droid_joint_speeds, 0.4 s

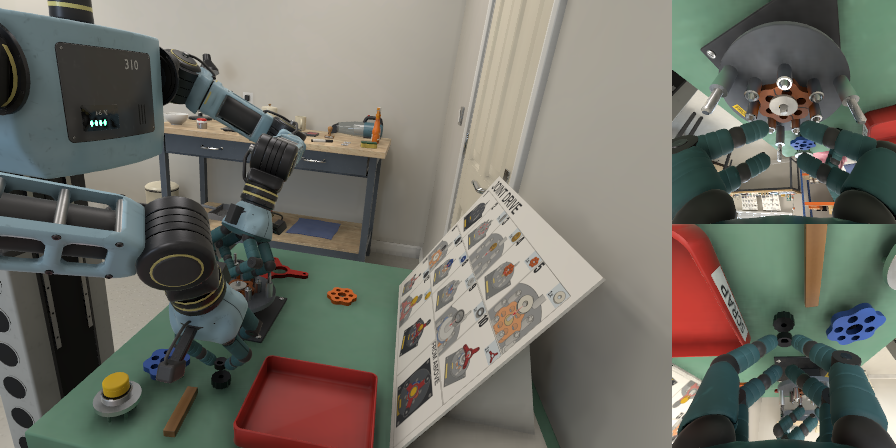R joints 74 65 -95 108 -78 57 30, 426 -190 54, -3 47 -88, -100 -6 1, 13, tips 19 -14 131, 19 15 132, -19 9 130, -19 -10 129. L joints 60 25 -78 105 -100 73 53, 358 -59 77, -18 -42 -89, 93 -38 -1, 26, tips 18 21 109, 19 -21 109, -19 -21 109, -19 21 109. Torso joints 735. Base. Camera 647 -584 403, -20 92 -34, 97 24 9

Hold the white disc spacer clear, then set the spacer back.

[0.00, 0.00, 0.00, -0.01, 0.00, 0.00, -0.01, 1.00, 0.000, 0.000, 0.000, 0.000, 0.000, 0.000, 0.000, 0.000, 0.000, 0.000, 0.000, 0.000, 0.00, 0.00, 0.00, 0.00, 0.00, 0.00, -0.01, 0.77, 0.000, 0.000, 0.000, 0.000, 0.000, 0.000, 0.000, 0.000, 0.000, 0.000, 0.000, 0.000, 0.000, 0.000, 0.000, 0.000]
